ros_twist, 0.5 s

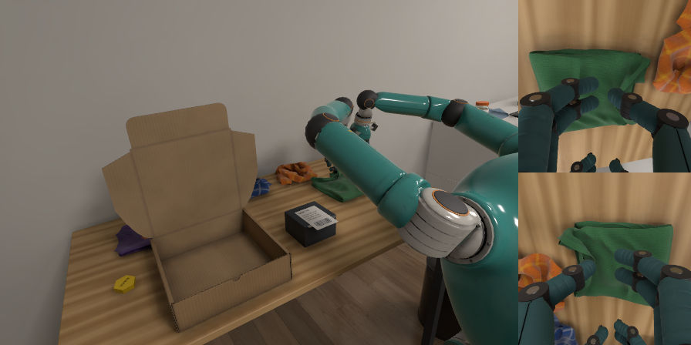R 632 -122 925, 21 0 -98, -98 1 -21, 19, tips 0 -18 144, 12 18 145, -12 18 145. L 631 -2 919, 22 0 -98, 98 -2 22, 9, tips 0 12 142, 12 -14 144, -12 -13 144. Base. Camera -165 726 1362, 82 -42 -39, -49 -87 -9

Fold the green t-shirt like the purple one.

right_twist: {linear: {x: -0.125, y: 0.007, z: -0.054}, angular: {x: -0.01, y: 0.18, z: 0.09}}
right_gripper: {position: 0.026}
right_thumb: {thumb_x: 0.000, thumb_y: -0.007, thumb_z: 0.004}
right_index: {index_x: 0.000, index_y: 0.008, index_z: 0.003}
right_middle: {middle_x: 0.000, middle_y: 0.007, middle_z: 0.003}
left_twist: {linear: {x: -0.130, y: 0.009, z: -0.050}, angular: {x: -0.01, y: 0.19, z: 0.08}}
left_gripper: {position: 0.026}
left_thumb: {thumb_x: 0.000, thumb_y: 0.017, thumb_z: 0.007}
left_index: {index_x: 0.000, index_y: -0.012, index_z: 0.004}
left_middle: {middle_x: 0.000, middle_y: -0.013, middle_z: 0.004}
cmd_vel: {linear: {x: 0.000, y: 0.000}, angular: {z: 0.000}}
